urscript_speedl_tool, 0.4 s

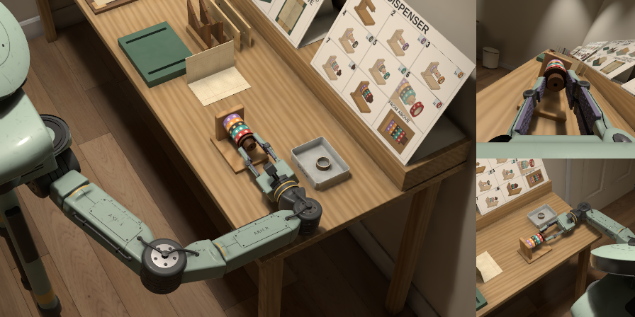R 23 1496 1301, -50 0 87, 81 -37 46, 37. Base. Camera 1571, -1 76 65, 100 1 0

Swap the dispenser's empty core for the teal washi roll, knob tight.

speedl(in_tool([0.000, 0.000, 0.000, -0.01, 0.02, -0.42]), a=5)
rq_move(216)
set_base([0.000, 0.000, 0.000])
